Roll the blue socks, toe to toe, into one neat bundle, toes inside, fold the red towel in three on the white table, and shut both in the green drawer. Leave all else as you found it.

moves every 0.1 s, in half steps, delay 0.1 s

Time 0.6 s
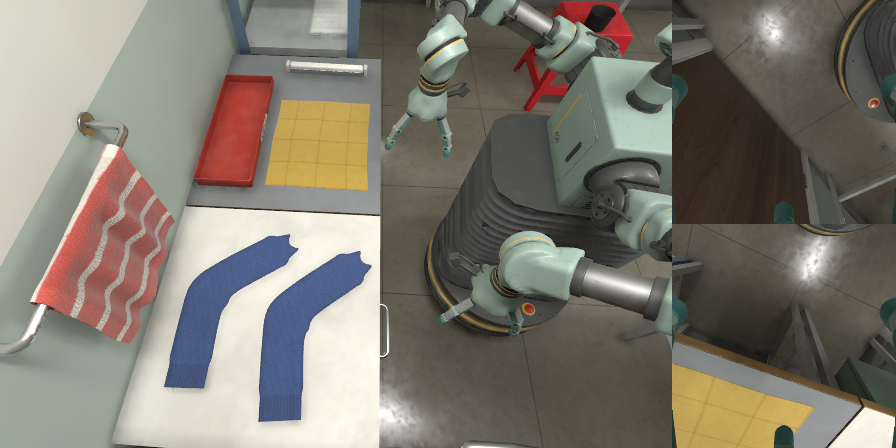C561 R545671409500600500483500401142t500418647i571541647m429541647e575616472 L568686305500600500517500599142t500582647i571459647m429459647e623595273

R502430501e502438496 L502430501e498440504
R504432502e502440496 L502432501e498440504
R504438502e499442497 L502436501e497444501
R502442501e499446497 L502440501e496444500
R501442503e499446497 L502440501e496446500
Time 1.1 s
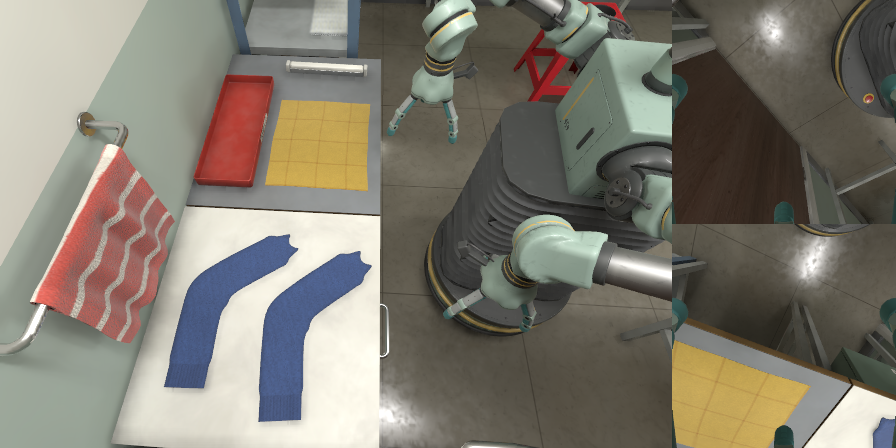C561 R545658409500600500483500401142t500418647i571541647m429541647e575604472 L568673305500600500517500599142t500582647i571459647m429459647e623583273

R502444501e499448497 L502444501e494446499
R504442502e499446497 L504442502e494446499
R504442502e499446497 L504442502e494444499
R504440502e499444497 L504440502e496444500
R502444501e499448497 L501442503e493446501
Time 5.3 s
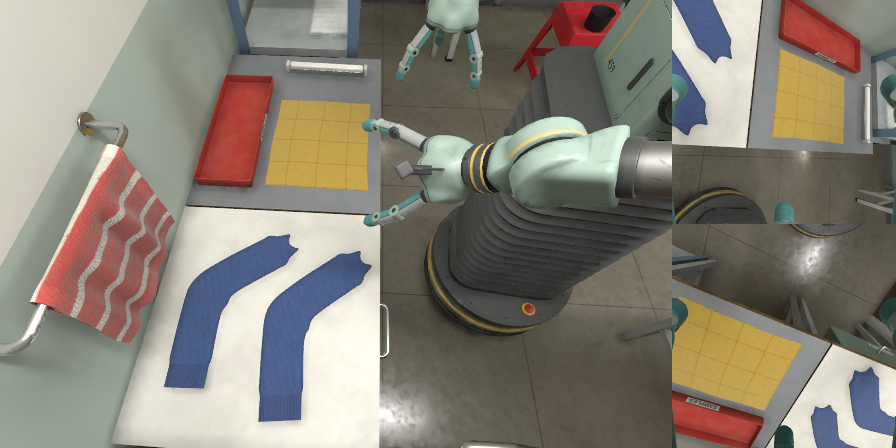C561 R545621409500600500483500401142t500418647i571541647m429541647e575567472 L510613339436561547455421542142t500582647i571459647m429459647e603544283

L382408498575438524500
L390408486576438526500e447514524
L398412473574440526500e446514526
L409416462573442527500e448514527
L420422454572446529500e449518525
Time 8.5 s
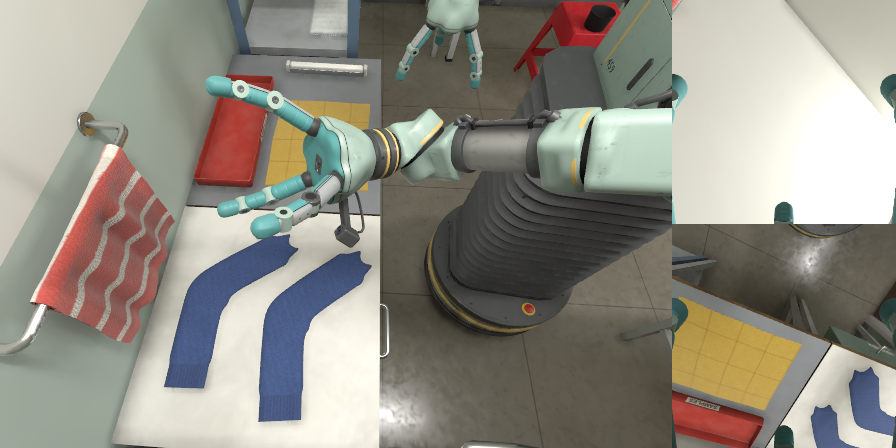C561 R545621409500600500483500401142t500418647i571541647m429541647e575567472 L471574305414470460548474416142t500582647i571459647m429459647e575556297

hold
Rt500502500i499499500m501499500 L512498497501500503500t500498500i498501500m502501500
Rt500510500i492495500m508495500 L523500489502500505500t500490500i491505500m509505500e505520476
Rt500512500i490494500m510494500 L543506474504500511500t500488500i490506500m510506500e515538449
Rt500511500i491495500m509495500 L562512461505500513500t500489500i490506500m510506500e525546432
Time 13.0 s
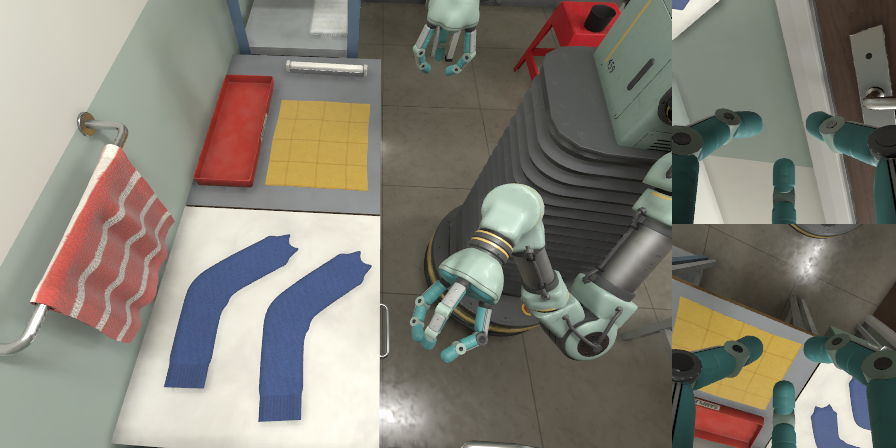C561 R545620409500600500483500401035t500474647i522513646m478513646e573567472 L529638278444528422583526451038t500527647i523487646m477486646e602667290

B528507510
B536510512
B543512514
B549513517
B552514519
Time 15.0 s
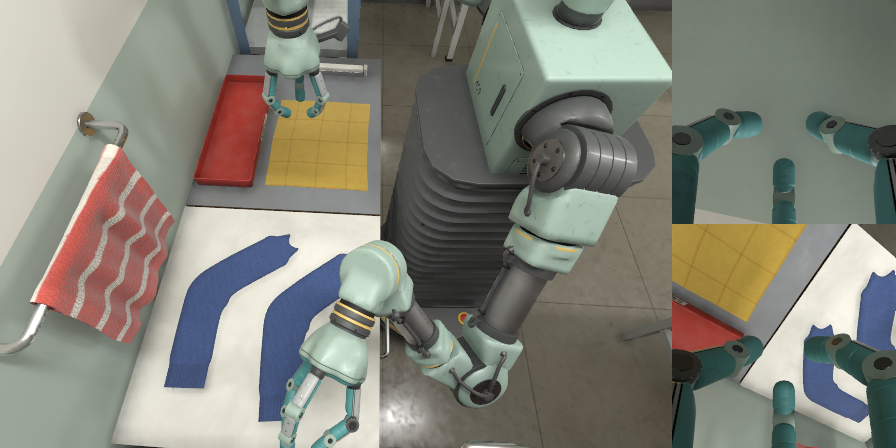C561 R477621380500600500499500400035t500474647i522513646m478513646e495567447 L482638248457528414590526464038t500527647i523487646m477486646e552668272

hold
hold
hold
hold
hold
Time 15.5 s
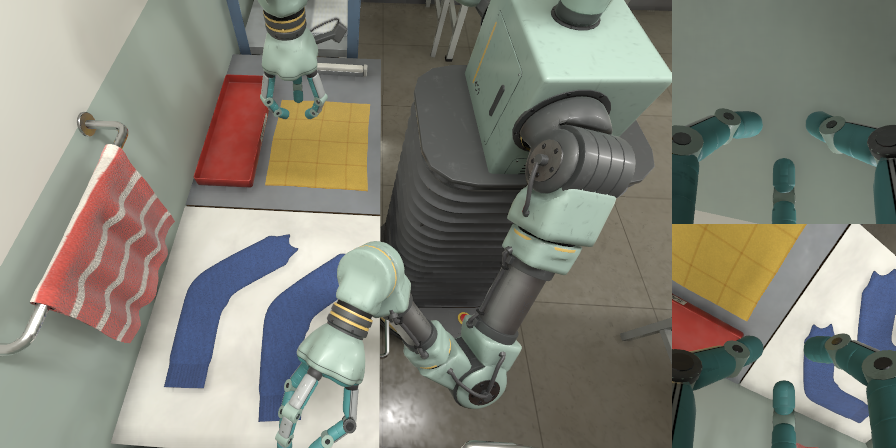C561 R476621379500600500499500400035t500474647i522513646m478513646e495567447 L482638248458528414590526464038t500527647i523487646m477486646e552668272

hold
R502500501 L501498503
R501510496 L491504506505502496500
R496524488499500502500 L479512513510504492500
R491548474 L455530523520508485500
R483568462498498503500 L433544532528512480500
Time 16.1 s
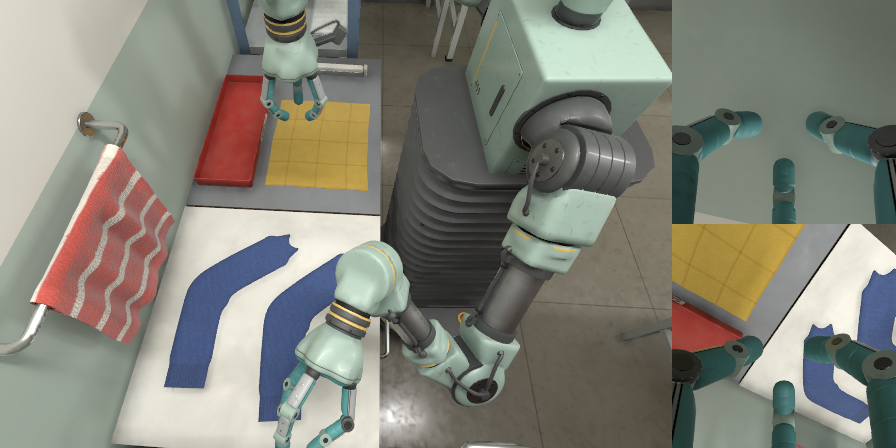C561 R476623378500600500499500400035t500474647i522513646m478513646e494570446 L480640249457532416590525464038t500527647i523487646m477486646e549668274

R480586450498498503500 L415556539537516474500
R477596445497498505500 L406562543541518472500e416494557
R478600444497498505500 L402564545542518470500
R479600442497498505500 L402566545542520470500
R479600442497498505500 L404566546543520471500
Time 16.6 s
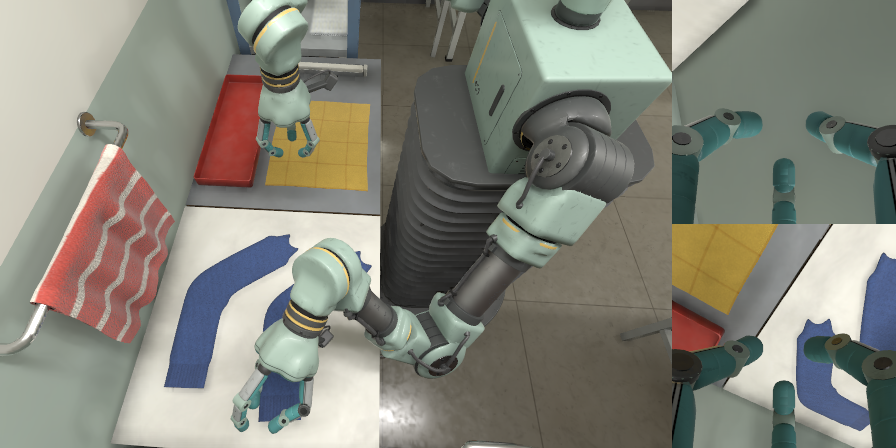C561 R471641368498600498500498400035t500474647i522513646m478513646e490582436 L462653256458560432590518460038t500527647i523487646m477486646e532668286

R479600442497498505500 L402566545543520471500
R476602443497498505500 L402566545543518471500
R476600443497498505500 L402566545542518470500
R476602443496498507500 L402566545542518470500
R478598444 L403566543542520470500
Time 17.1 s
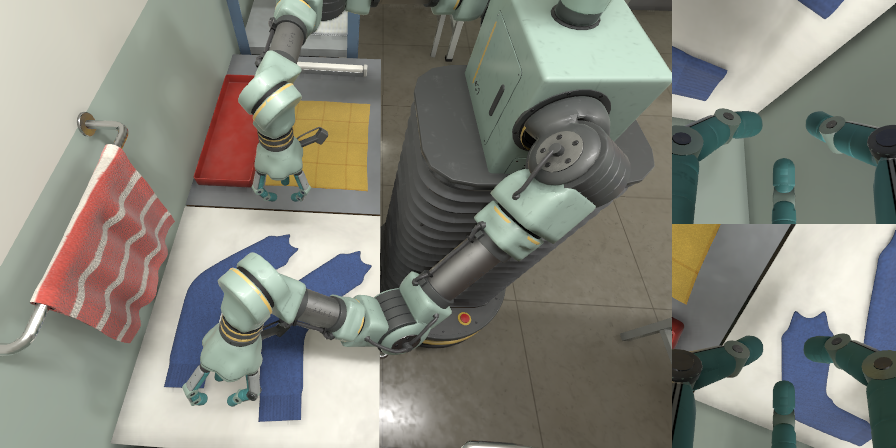C561 R466662356495600497502497400035t500474647i522513646m478513646e489597424 L441668266466585459587512453038t500527647i523487646m477486646e517658293

R480590450498498506500 L411560539540518474500
R483580454498500506500 L422554534535516478500
R485568461 L435544528530512481500
R490554469498500503500 L450534524523510484500
R493536478 L466522518517506490500
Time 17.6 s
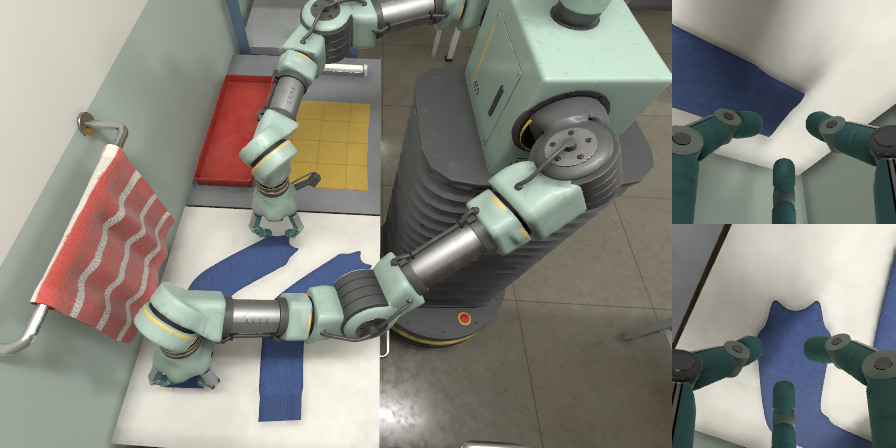C561 R461680345492600496502496400035t500474647i522513646m478513646e492609412 L424681274480597486584509446038t500527647i523487646m477486646e502639296

R497520491 L483512510
hold
R503500502499500502500
hold
R503496502
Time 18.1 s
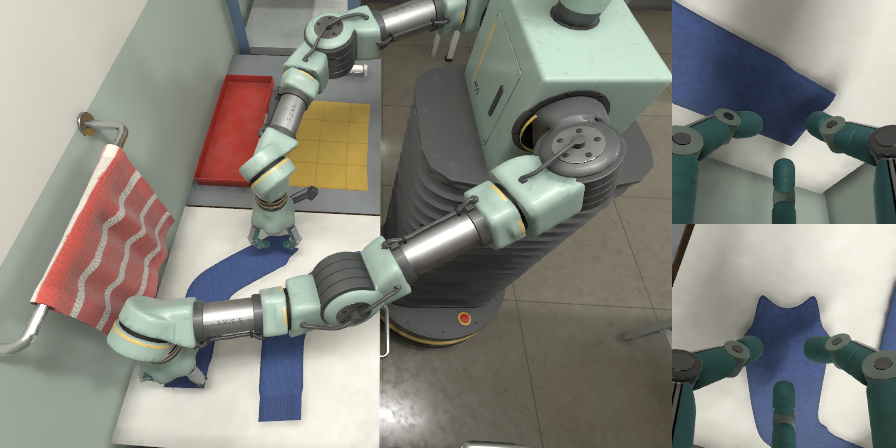C561 R460684343491599495503495400035t500474647i522513646m478513646e493611410 L420684275483598491583510445038t500527647i523487646m477486646e499633297

hold
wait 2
L508494503
hold
hold
L507496504
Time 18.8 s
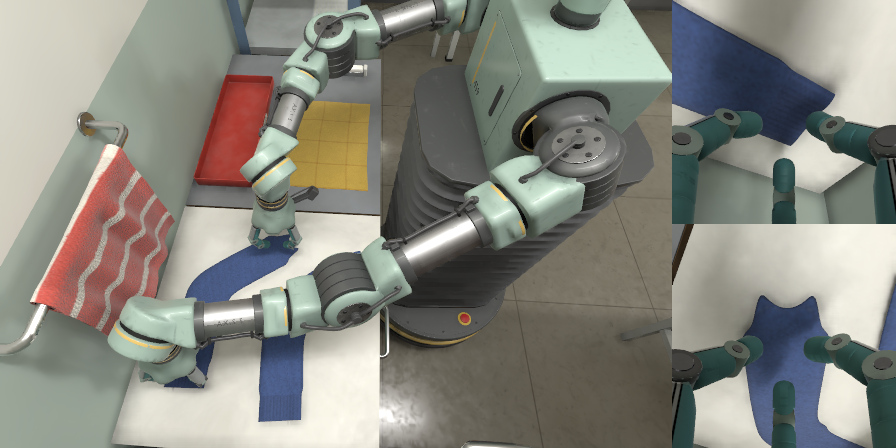C561 R460684343491599495503495400035t500474647i522513646m478513646e493611410 L420684275483598491583510445038t500527647i523487646m477486646e499634297

hold
hold
R501508503500498500500 L503506502
R501522503500496500500 L503518499
R499538502 L501534498
R499546502500496500500 L501542498500502500500
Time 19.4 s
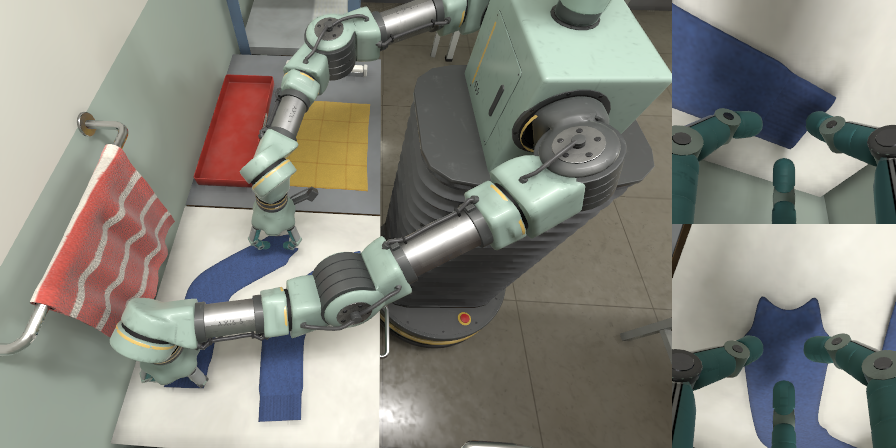C561 R460687343491599495504495400035t500474647i522513646m478513646e493613410 L420687275483598491583510445038t500527647i523487646m477486646e499633297

R501542503 L501540498
R502534504 L504530501
R502522504 L506520502
R503516502 L508512503
hold
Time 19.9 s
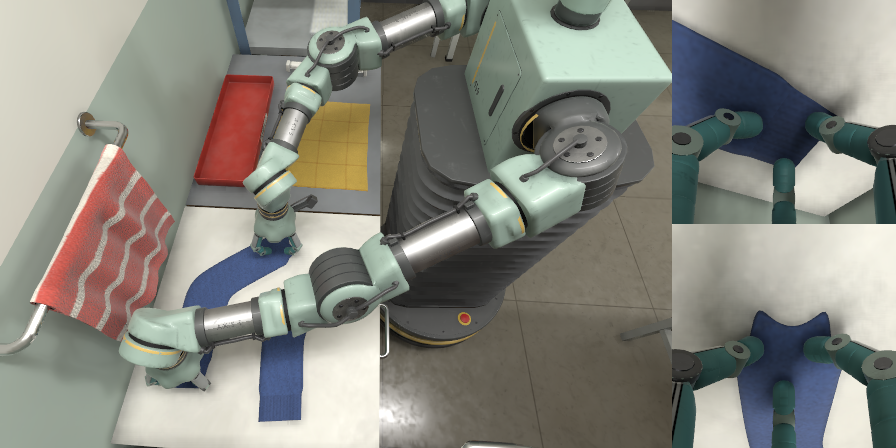C561 R459693343491599495505495400034t500475646i521513646m478513646e494618409 L419693274483598491583510445037t500526646i523487646m477486646e498631298

Li501500501
R502510501i502500501 L507510504
Ri502501501
Rt500498501 Lt500502501
Ri503501502 Li502500502
R502508501t500504501i498498501m504498500 L507508504t500497500i498502501m503502500
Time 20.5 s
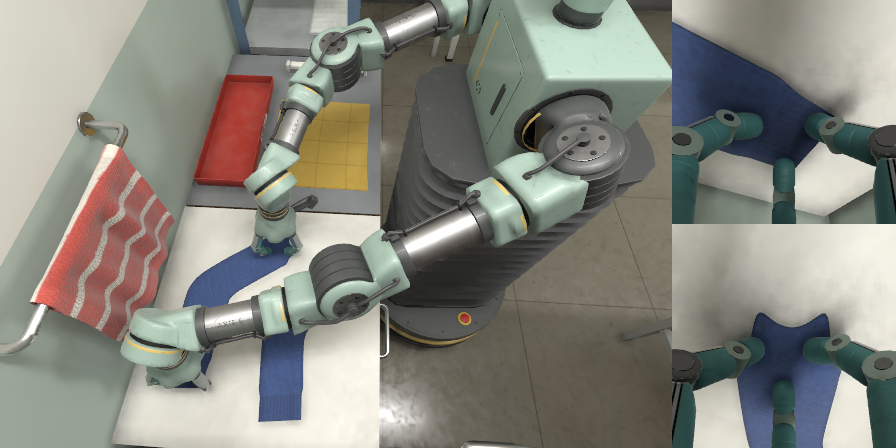C561 R460693343491599495505495400034t500475646i521513646m478513646e495618408 L419693274483598491583510444037t500526646i522487646m477486646e497630298

R500504500 L507504507t500496501
R497502501i497498500 L507502507i497502501
R496498499t500504500i497498501m504498500 L508498510t500496501i497502501m504502501
R494498498t500504500i497498501m504498500 L507498512t500495500i497502500
R495498497t500504500i497498501m504498500 L508498513t500495500i497503500m504502500
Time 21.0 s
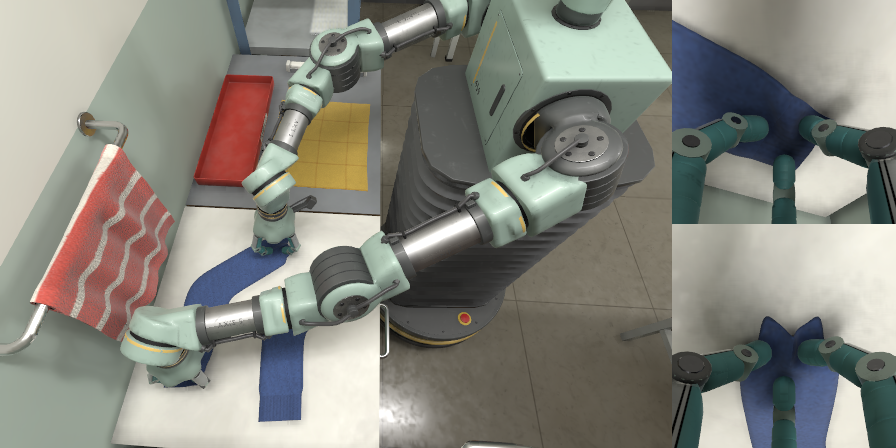C561 R459693343492600495505495400022t500482646i517509646m483510646e495618407 L419693275483598492583510444025t500519647i517489646m481489647e498632298

R495498497t500504500i496498500m504497500 L507498514t500495500i497503501m505503500
R497498498t500504500i496498500m504497500 L507498514t500495500m505503499
R497498498t500504500i496498500m504497500 L507498514t500495500i497502501m505503500
R497498498t500504501m504498500 L508500513t500495500i496503500m505503500
R494498498t500504501i496498501m505498500 L508498513t500495500i496503500
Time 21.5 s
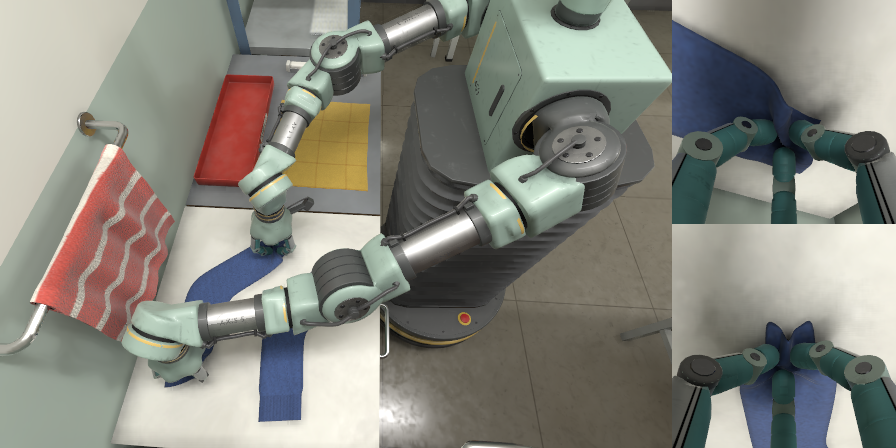C561 R457693342492599495505495400009t500488646i511506646m488506647e496618406 L420693277483598492583510444010t500511646i511493646m487493647e499634299

R494498498t500504500m505498500 L508498513t500495500i497503500m505503500
Rt500506500i496498500m505497500 L507498512t500495500i497503500m505503499
R497500498t500506500i495497500m505497500 L507500512t500494499i496503500m505503499
R498500499t500507499i494497499m506497499 L507500512t500498499m506504499
R500498500t500502499i493496499m507496499 L508498510
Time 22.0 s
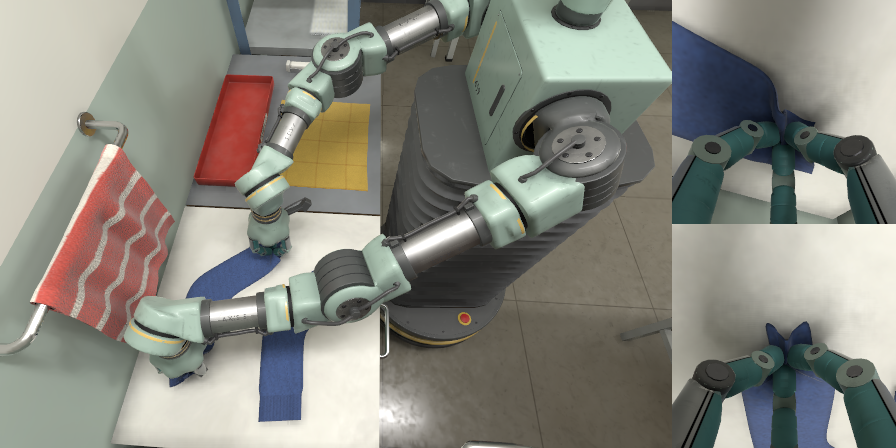C561 R456693341491599495505495400003t500492649i509506648m492505648e496618404 L420693278483598491583510444004t500509648i508494647m491494648e499636299

R507494500t500511494i489493493m511493493 L513494506i499502499m506504499
R519486501t500523486i475485481m525485480 L522486503i498502499m503502499
R528478502t500533477i464479466m536479465 L530476501t500485493i484510490m516509489
R535468502t500534475i462478463m538478462 L538466501t500475484i472518476m529517475
R535468502 L537464503t500468476i464522464m536521463
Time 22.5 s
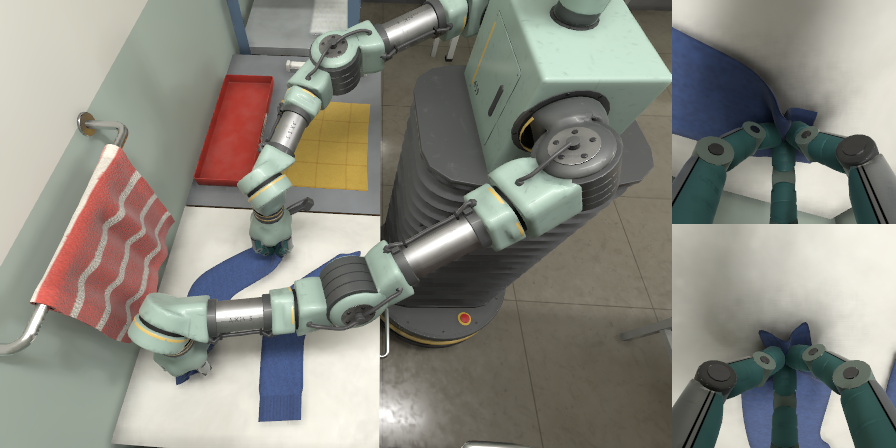C561 R459690341491599495505495400001t500493648i508505648m493505648e495616406 L423690279483598492583510444000t500509647i506493647m495495647e503642298

R529472503 L533470501t500469477i466523465
R521480502 L523478501m534522465
hold
R506492502 Li467524466
hold
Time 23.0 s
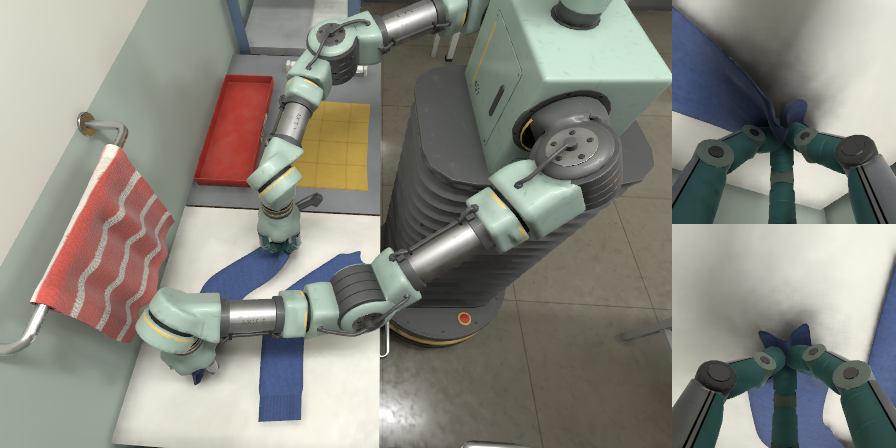C561 R463687341491599495505495400001t500493648i508505648m493505648e494613408 L427687279483598492583510444000t500508647i504493646m495495647e505645297

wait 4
L503496502
L502496504
hold
hold
L503496502
hold
hold
L503494502
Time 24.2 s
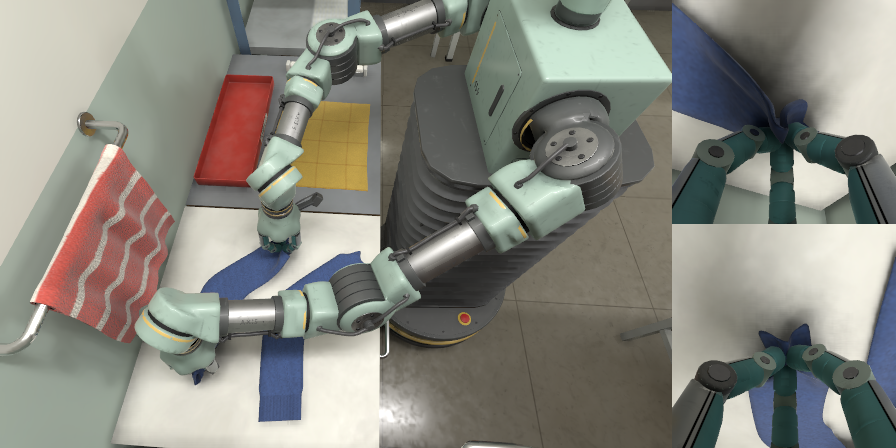C561 R463687341491599495505495400001t500493648i508505648m493505648e494613408 L427687279483598492583510444000t500508647i504493646m495495647e505645297

R503492502 L503488502e498486496
R503480502e502488497 L503478502e496474495
R503464502e502472497 L503462502e498460496
R502448504e502458497 L505446503e496448499
R502434504e501446496 L505432503e494438501
R502432504e501442496 L505430503e494436501
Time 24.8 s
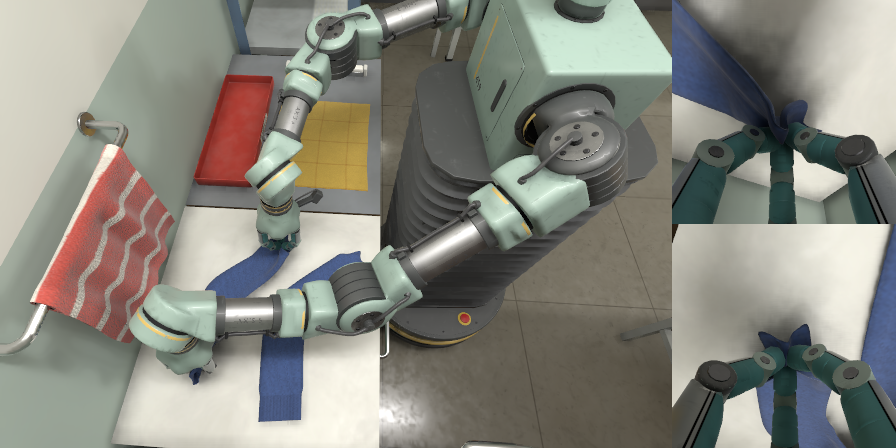C561 R463681341491599495505495400001t500493648i508505648m493505648e494607408 L427681279483598492583510445000t500508647i504493646m495495647e505639296

R502436501e502444494 L505436503e494436501
R503442502e502448494 L505440503e496438502
R502442501e502448494 L503440502e496436502
R503442502e503448495 L503440502e497436501
R503440502e502446494 L505440503e496436499
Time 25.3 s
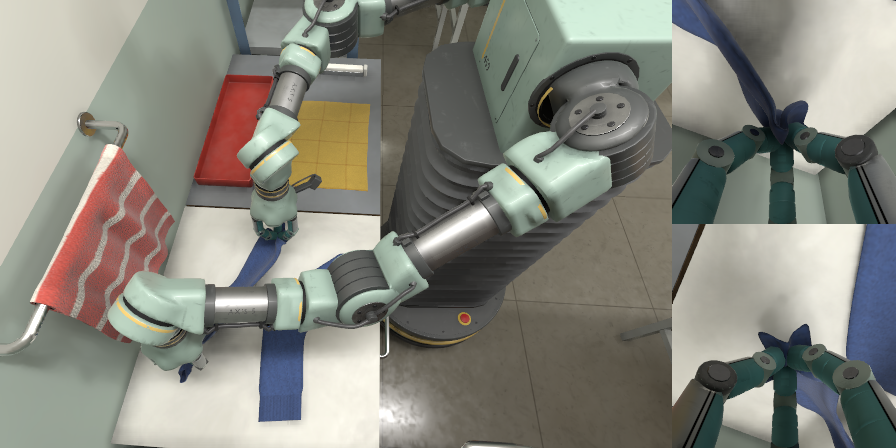C561 R463669341491599495505495400001t500493648i508505648m493505648e494595408 L427669279483598492583510445000t500508647i504493646m495495647e505627296

R503440502e502446494 L505440503e497436501
R503442502e503446495 L505440503e497436501
R503440502e503448495 L505438503e496436502
R503442502e503448495 L505440503e494436501
R503440502e503448495 L505440503e494436501
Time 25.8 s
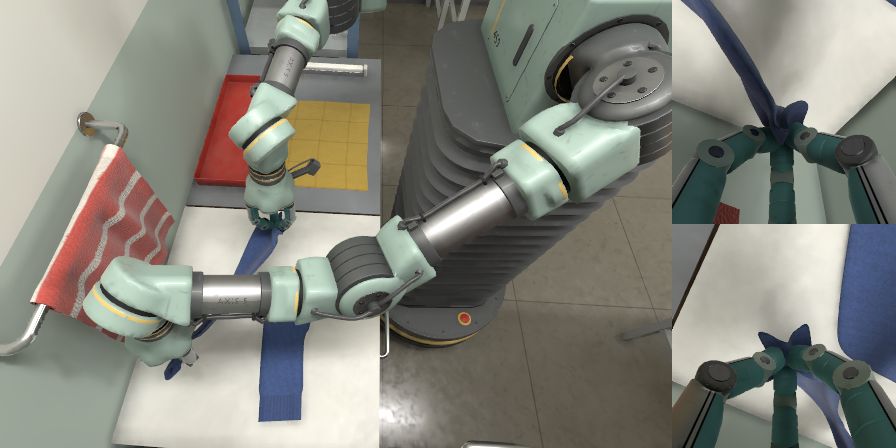C561 R463657340491599494505495400001t500493648i508505648m493505648e494583408 L427657279483598492583510445000t500508647i504493646m495495647e505615296

R502442504e503448495 L505442503e496436499
R502446504e503450495 L505444503e497436501
R503456502e504456493 L505452503e498440499
R503468502 L505466503e497454501
hold
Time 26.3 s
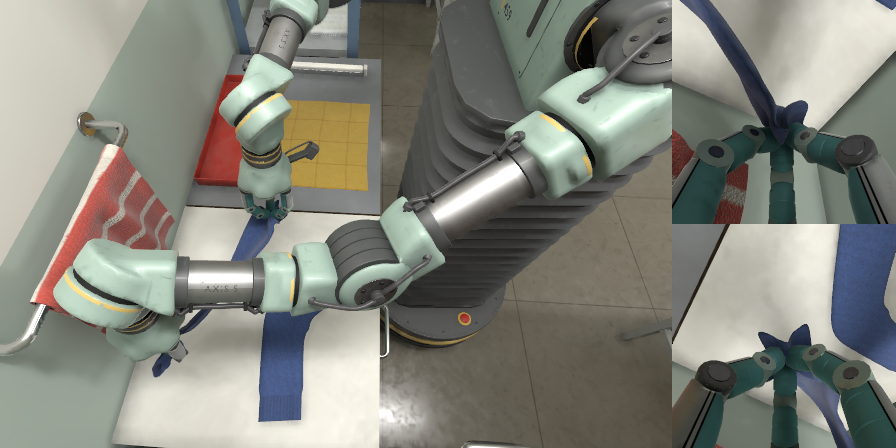C561 R463647341491599494505495400001t500493648i508505648m493505648e494573408 L427647279483598492583510444000t500508647i504493646m495495647e505605296

hold
hold
L503494502
hold
hold
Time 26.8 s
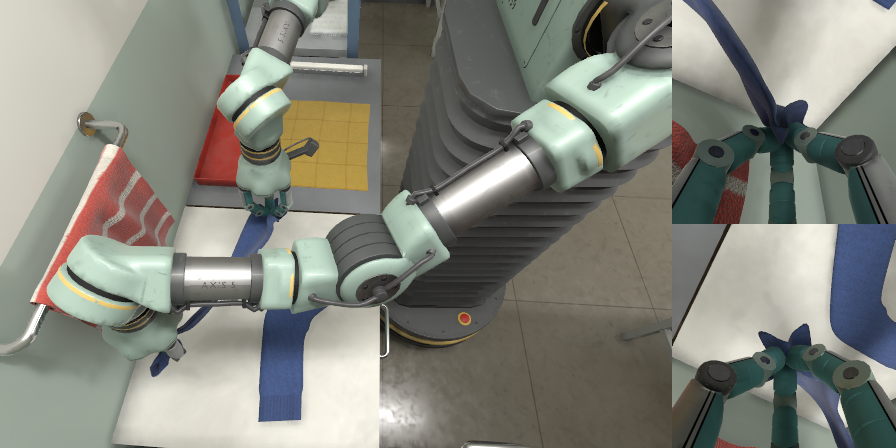C561 R463646340492599495505495400001t500493648i508505648m493505648e494572408 L427646279483598492583510444000t500508647i504493646m495495647e505604296

hold
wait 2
R512508503 L513506502
R523524506 L525522502
R542550506 L548548501
R558570508 L565566500
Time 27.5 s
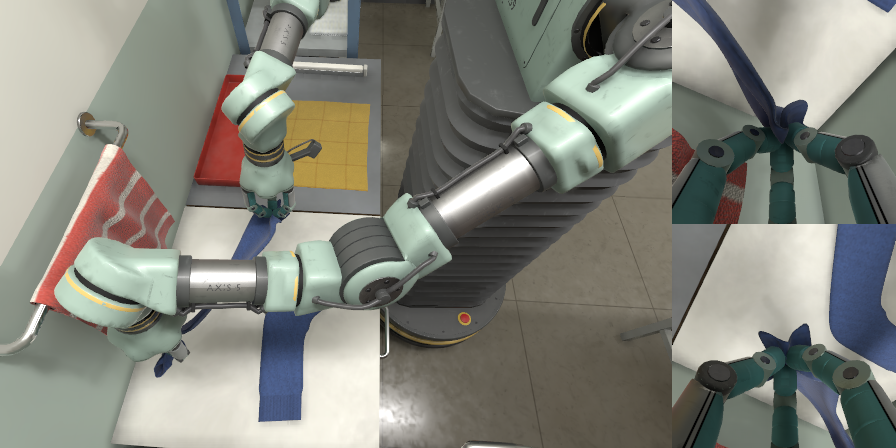C561 R465649341491599495505495400001t500493648i508505648m493505648e494575409 L429649279483598492583510445000t500508647i504493646m495495647e508608295

R574582504 L580580496
R583586498 L588584492
R590580488 L593580483
R594574479497498501500 L596572476
R594568472494498501500 L594568472500498500500
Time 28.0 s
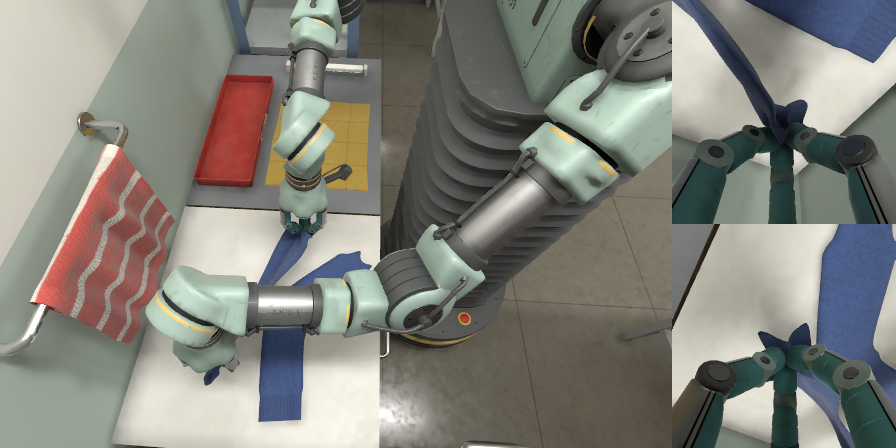C561 R481666340491599494505495400001t500493648i508505648m493505648e496586409 L446666276483598491583510445000t500508647i504493646m495495647e525624291

R591566470489496502500 L588566470500496500500
R581568473483494500500 L581566470500492500500
R571570478477494501500 L571568473500490500500
R559568484478494500500 L561564478
R548562486482496502500 L549560485500494500500
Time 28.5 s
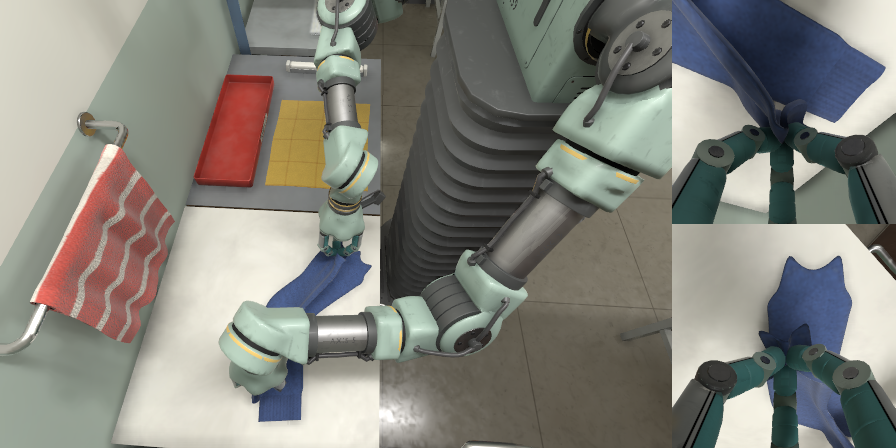C561 R496681334491598483509484402001t500493648i508505648m493505648e502600410 L462681270483598491585510449000t500508647i505493646m495495647e541632286

R537554489 L537554489
R528548490494498501500 L530548491
R521536495 L522536493498498499500
R517526497 L515524496
L510512500
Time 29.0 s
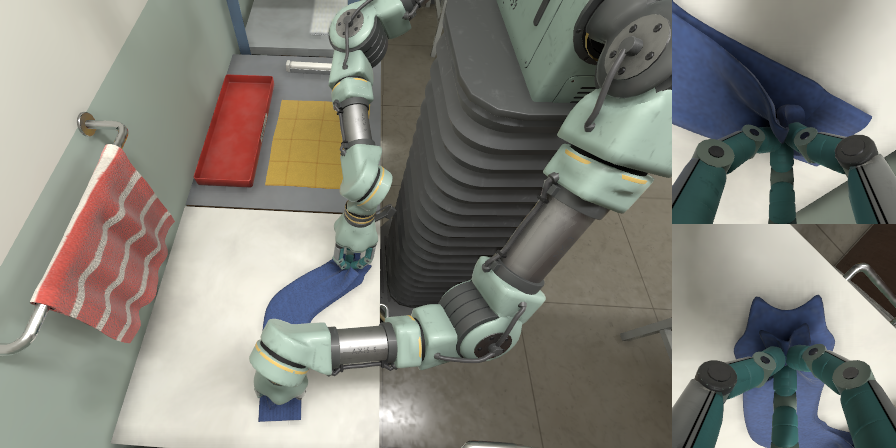C561 R502690331491597479510480403001t500493648i508505648m493505648e506607410 L467690268484598490586509450000t500508647i505493646m495495647e546634285

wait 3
L502496501
hold
R503498502t500529479i466480468m534479467 Lt500474482i471521472m530519471
R505496503t500509491i485491486m515490486 L502496497t500496493i492508490m508507489
R508496506t500485498i509505497m490505497 L503494492t500521499i520492499m480491499
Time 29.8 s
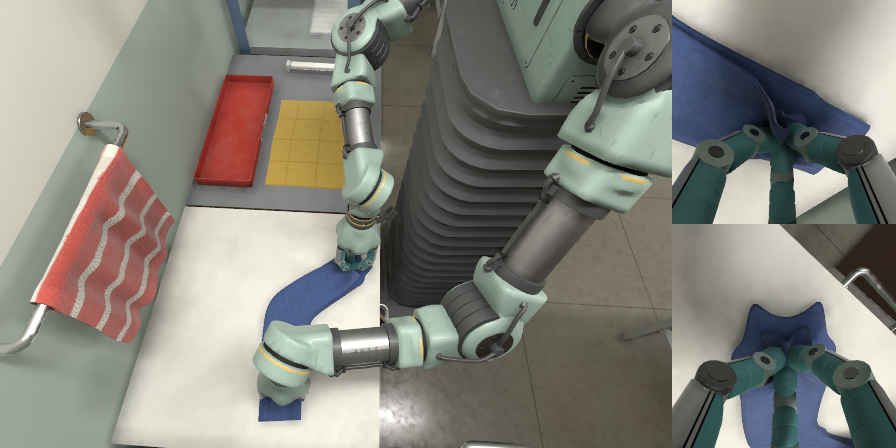C561 R503692331491597479510479403001t500492647i508505648m493505648e507609410 L468691267484598490586509450000t500509646i505493646m495496646e547634285

R513494509t500479499i518510499m480511499 L502492487t500527500i530487501m472485500
R515486513t500475500i521513500m477513500 L501484484t500534501i534484502m467481502
R515474513t500485501i516509502m484509502 L501472484t500519501i520490502m480488502
R511454512t500495501i506504501m494503501 L504454491t500507500i508496500m492495500
R505434511501498503500i501500501 L507438500501500503500
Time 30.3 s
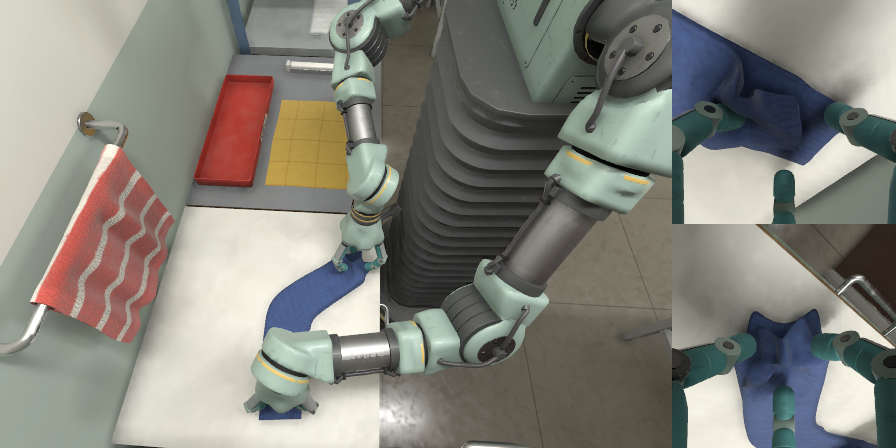C561 R505688333491597478511479403049t500468646i528516646m472516647e505607412 L468688264484598490586509450068t500542646i536479646m464479647e547633283

R494416515503494507500i499499500e463440509 L515434520504498505500
R479406524503484514500t500501500m501500500e455422513 L531444547506496509500
R464398536506476523500 L545460579509494511500
R446394548509468530500 L562478612512492515500e573548542
R437390554510462536500 L571490630515490517500e584554557
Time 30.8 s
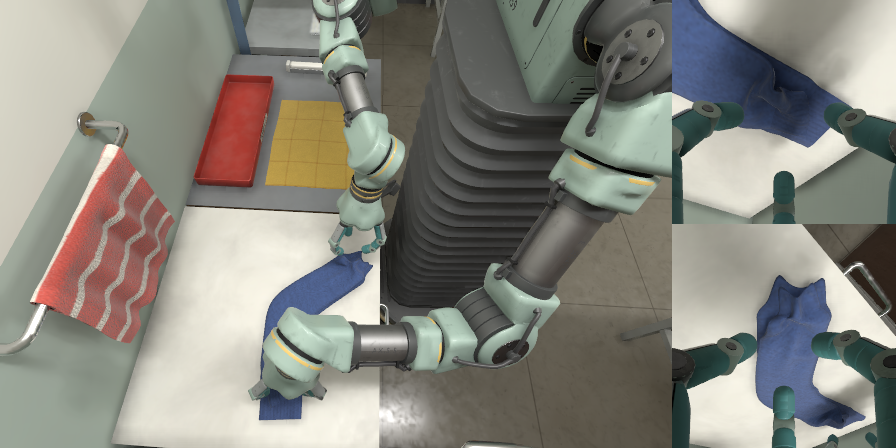C561 R500670338482596479523484404047t500469647i527516647m473516647e496592415 L473679274478597494587517453066t500541646i536479646m464479646e555637285

R431390559510458538500 L576496641515490520500e592554567
R428390560510458538500 L576498638512490518500e589548572
R428392560510458538500 L573502634505492513500e581542577
R426390559510458538500 L571504628498494506500e566536581
R428392560510458538500 L566508620492496502500e554532585
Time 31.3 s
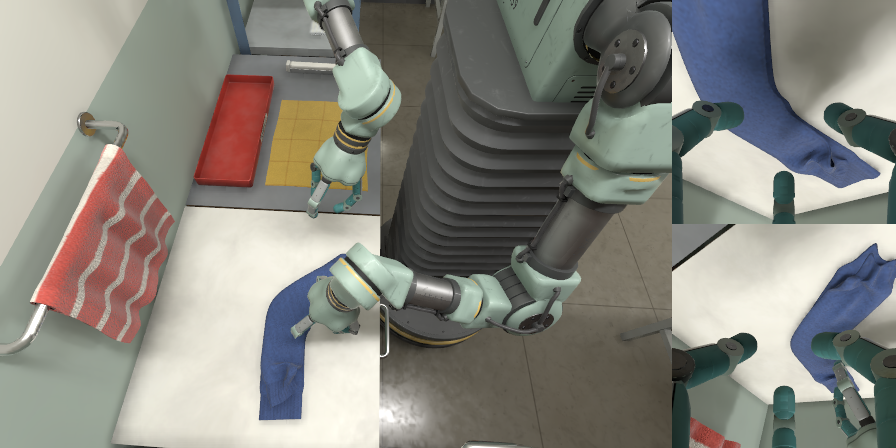C561 R484649349463590478552500415047t500469647i527516647m473516647e489568425 L488679302468595498587529460066t500541646i536479646m464479646e573647300

R428390560509458540500 L565510614485498497500
R428392560511458541500 L563512610482498495500
R429392558510458538500e506404574 L561512609480500494500
R433396556510460538500e511410577 L559512605480500494500
R442408550509466533500e514422572 L552510591482500495500
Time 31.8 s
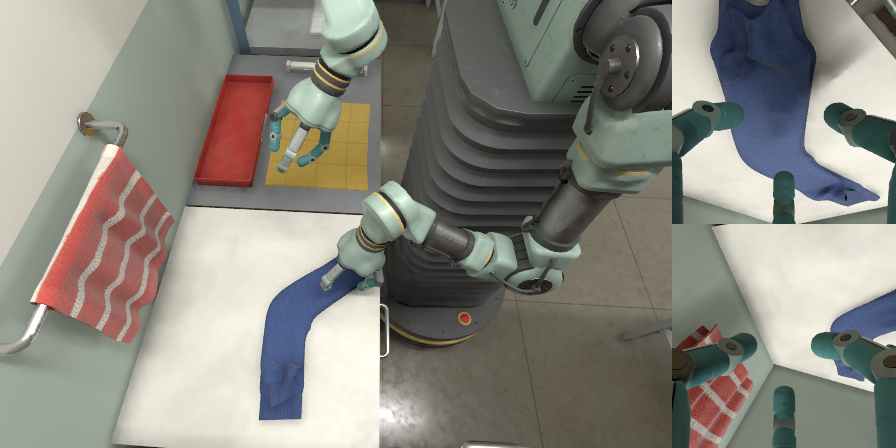C561 R469627361448580471572523434047t500469647i527516647m473516647e489547439 L500682324470595486588522458066t500541646i536479646m464479646e582652317

R454428539506474526500 L541508571485500497500
R470452526505482518500 L528504548
R484474513 L516500526496500499500
L508500510
hold
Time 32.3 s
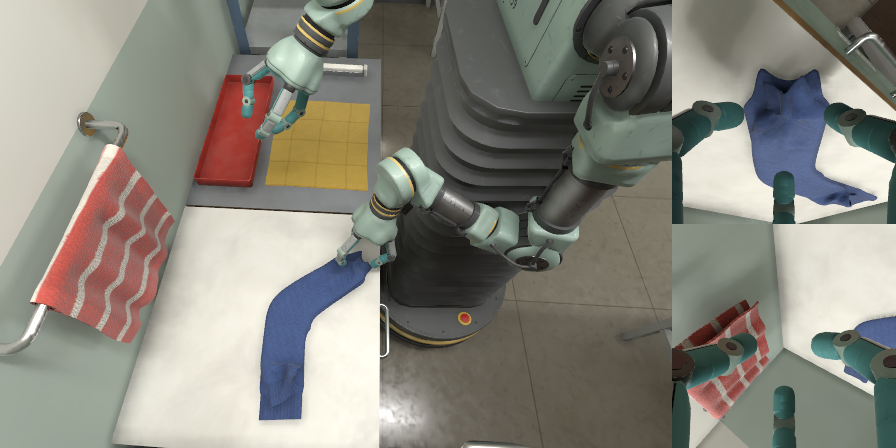C561 R462617366442574466576534445047t500469647i527516647m473516647e491540447 L506683333472594480588518457066t500541646i536479646m464479646e586652325

hold
hold
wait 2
R504498501 L501498498
hold
hold
